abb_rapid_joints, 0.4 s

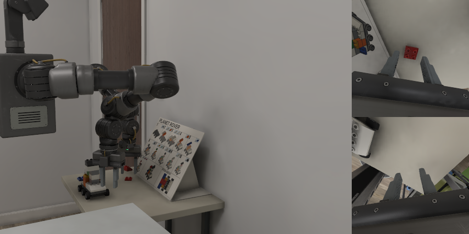R joints 94 24 -129 141 -61 -25 -22, 307 -220 97, -1 0 -100, 65 -76 -1, 39. L joints 90 -3 -127 79 -53 7 -130, 519 31 43, 0 0 -100, -82 57 0, 48. Torso joints 798. Base. Camera -252 -1456 571, 56 81 -16, 82 -57 1
T_ROB_R: MoveAbsJ [94.2,24.1,-129.2,141.3,-61.1,-25.2,-21.5], vmax, fine, tool0;
T_ROB_R: g_MoveTo 38.7;
T_ROB_L: MoveAbsJ [89.8,-3.4,-127.2,78.9,-53.3,6.7,-130.0], vmax, fine, tool0;
T_ROB_L: g_MoveTo 47.8;
Set_torso [797.8];
Set_base [0.0,0.0,0.0];

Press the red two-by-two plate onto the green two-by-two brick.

T_ROB_R: MoveAbsJ [92.9,25.3,-129.0,140.6,-61.5,-26.0,-22.7], vmax, fine, tool0;
T_ROB_L: MoveAbsJ [90.1,-3.8,-128.1,79.0,-52.4,7.1,-129.5], vmax, fine, tool0;
